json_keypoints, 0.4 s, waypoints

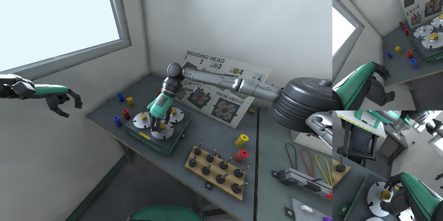R 444 24 90, 0 0 -100, -76 65 0, 35, tips 15 22 125, 24 71 126, 6 72 126, -10 41 66, -21 39 59. L 467 388 156, 0 0 -100, -96 26 0, 38, tips 15 -20 124, 24 -73 125, 6 -73 126, -10 -40 66, -21 -39 60. Base. Head 1 36. Camera 155 2 470, 71 1 -71, 2 -100 0
{"right": {"points": [445.0, 24.2, 210.1, 465.3, 6.3, 90.0, 423.6, 41.6, 90.1], "thumb": [15.1, 21.8, 124.6], "index": [24.2, 71.4, 125.6], "middle": [6.2, 71.6, 125.5], "ring": [-9.9, 40.6, 65.8], "little": [-21.4, 38.7, 59.1]}, "left": {"points": [467.5, 388.6, 276.5, 438.9, 395.8, 156.6, 494.9, 380.4, 156.4], "thumb": [14.9, -20.1, 124.2], "index": [23.5, -73.0, 125.3], "middle": [6.2, -73.3, 125.6], "ring": [-9.5, -40.3, 65.8], "little": [-21.5, -38.9, 59.9]}, "base": [0.0, 0.0, 0.000], "head": [0.017, 0.628]}

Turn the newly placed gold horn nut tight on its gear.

{"right": {"points": [446.1, 24.3, 209.7, 464.8, 7.8, 89.7, 426.5, 40.2, 89.8], "thumb": [15.1, 25.8, 124.6], "index": [23.2, 67.4, 125.6], "middle": [6.2, 67.6, 125.5], "ring": [-9.9, 40.5, 65.9], "little": [-21.1, 38.7, 58.9]}, "left": {"points": [467.3, 388.4, 276.7, 438.7, 395.7, 156.8, 494.9, 380.3, 156.6], "thumb": [15.1, -20.0, 124.1], "middle": [6.2, -73.5, 125.6], "little": [-21.1, -39.2, 59.6]}, "head": [0.020, 0.629]}
